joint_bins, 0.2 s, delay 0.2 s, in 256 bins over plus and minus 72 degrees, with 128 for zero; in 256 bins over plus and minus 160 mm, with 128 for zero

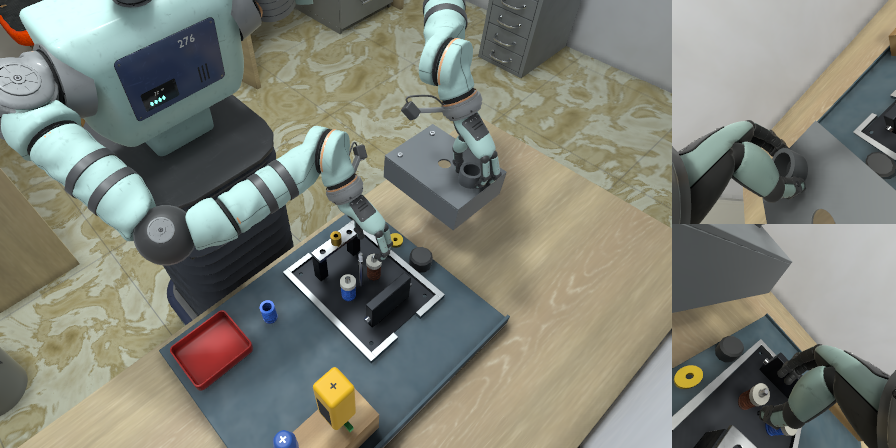R joints 71 6 -66 84 62 -113 120, 479 114 120, -1 0 -100, 100 -1 -1, 41, tips 13 12 104, 18 66 105, 3 66 105. L joints 78 79 -73 109 82 -69 76, 545 290 224, -3 0 -100, -100 0 3, 32, tips 12 -17 104, 17 -61 105, 3 -62 105. Torso joints 252. Base. Camera 864 -262 877, -49 37 -79, 66 75 -5

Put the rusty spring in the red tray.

128 128 128 128 128 128 128 132 128 128 128 128 128 128 128 128 128 128 128 128 128 128 128 128 54 128 128 128 128 128 128 128 128 128 128 128 128 128
